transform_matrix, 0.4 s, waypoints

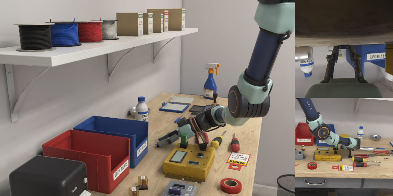R 397 -319 19, 83 23 -50, -27 96 0, 31. Base. Camera 11 815 517, 36 -90 -26, -93 -37 0
matrix: -0.482 -0.268 0.834 0.397 -0.132 0.964 0.233 -0.319 -0.866 0.002 -0.500 0.019; gripper: 0.031
base: 0.000 0.000 0.000

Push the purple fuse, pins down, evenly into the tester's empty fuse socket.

matrix: -0.620 -0.482 0.618 0.381 -0.393 0.874 0.287 -0.281 -0.679 -0.065 -0.732 0.065; gripper: 0.000
